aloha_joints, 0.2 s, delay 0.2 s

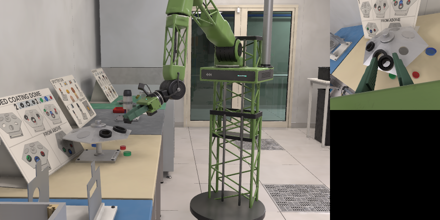R joints -5 62 109 -146 57 0, 1000 -38 150, 81 -40 -43, -48 -87 -9, 38. Torso joints 895. Base. Camera 2095 844 417, -83 -53 -16, -54 84 0
[-0.080, 1.091, 1.901, -2.551, 0.997, 0.005, 0.36, 0.895, 0.000, 0.000, 0.000]

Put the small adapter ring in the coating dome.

[0.016, 1.125, 1.915, -2.713, 1.139, 0.113, 0.28, 0.895, 0.000, 0.000, 0.000]
